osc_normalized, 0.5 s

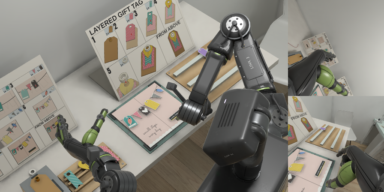R 342 -285 90, 45 -10 -89, -24 -97 -1, 56, tips 15 -2 124, 15 95 125, 6 43 74, -10 40 66, -21 39 60. L 417 130 456, 52 -86 5, -83 -48 27, 96, tips 15 12 123, 21 -106 124, 4 -106 125, -13 -107 122, -28 -104 102. Base. Camera -157 639 1389, 39 -52 -76, -84 -55 -5

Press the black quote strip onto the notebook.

done
